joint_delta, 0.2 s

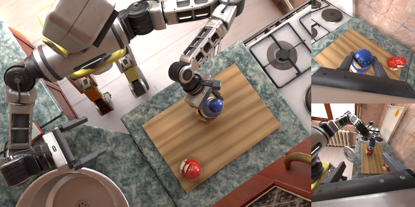R joints 60 36 -12 118 -65 86 -32, 342 -85 350, -1 93 -37, 93 14 33, 110. L joints 122 68 -108 136 -123 95 95, 432 316 208, 65 38 -65, 51 -86 1, 53. Torso joints 429. Base. Camera 433 79 1065, -12 6 -99, 47 88 0

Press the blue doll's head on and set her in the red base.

L478504488511465492517491
